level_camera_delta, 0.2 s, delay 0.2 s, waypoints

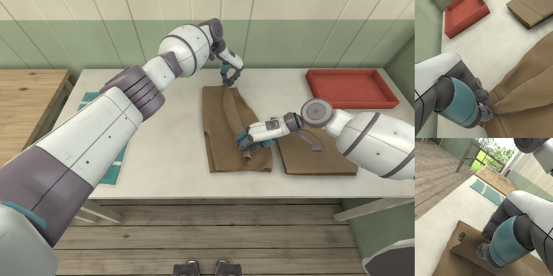R 146 618 341, -32 95 0, -95 -32 0, 2, tips 21 49 151, 26 72 154, 5 70 154. L 102 636 720, -10 100 -1, -99 -10 -10, 0, tips 22 -45 154, 31 -65 156, 6 -62 153. Base. Head 0 58. Camera 707, 0 85 53, 100 0 0

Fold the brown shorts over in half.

R502527499500500499498t504529487i503476490m501490495 L508520499501500500501t504460481i497528487m500509495 B499500500 E500499
